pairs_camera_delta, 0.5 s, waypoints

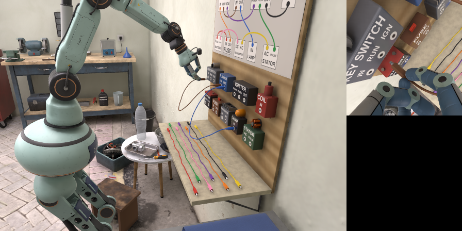R 128 -187 1208, 55 78 29, -80 59 -5, 17, tips 0 29 102, 8 6 145, -9 6 145. Base. Camera 547, 1 -93 -37

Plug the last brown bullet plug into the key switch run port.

position x=+20 y=-3 z=+6 rotation rx=-0.6 ry=-1.1 rz=+1.4 grip=-15 index index_x=-7 index_y=+0 index_z=-3 middle middle_x=+8 middle_y=-1 middle_z=-4 | base forward=+0 left=+0 turn_left=+0.0
